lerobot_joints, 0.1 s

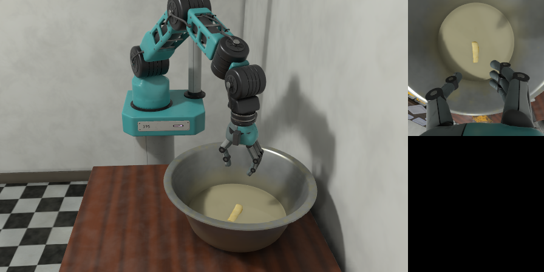R joints -24 49 69 -1 61 -37, 566 251 190, -1 1 -100, 46 89 1, 48, tips 0 -32 122, 19 31 123, 0 30 123, -19 31 123. Camera 1384 80 709, -88 8 -47, 8 100 2
{"j1.pos": -24.3, "j2.pos": 49.4, "j3.pos": 69.5, "j4.pos": -1.3, "j5.pos": 61.2, "j6.pos": -37.4, "grip.pos": 45, "thumb_x.pos": 0.0, "thumb_y.pos": -32.1, "thumb_z.pos": 121.8, "index_x.pos": 19.3, "index_y.pos": 30.7, "index_z.pos": 123.1, "middle_x.pos": 0.0, "middle_y.pos": 30.5, "middle_z.pos": 123.5, "ring_x.pos": -19.3, "ring_y.pos": 30.6, "ring_z.pos": 123.1}

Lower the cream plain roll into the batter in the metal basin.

{"j1.pos": -24.3, "j2.pos": 47.2, "j3.pos": 66.0, "j4.pos": -1.6, "j5.pos": 67.0, "j6.pos": -37.1, "grip.pos": 46, "thumb_x.pos": 0.0, "thumb_y.pos": -33.2, "thumb_z.pos": 121.8, "index_x.pos": 19.3, "index_y.pos": 30.7, "index_z.pos": 123.0, "middle_x.pos": 0.0, "middle_y.pos": 31.1, "middle_z.pos": 123.5, "ring_x.pos": -19.3, "ring_y.pos": 30.7, "ring_z.pos": 123.1}
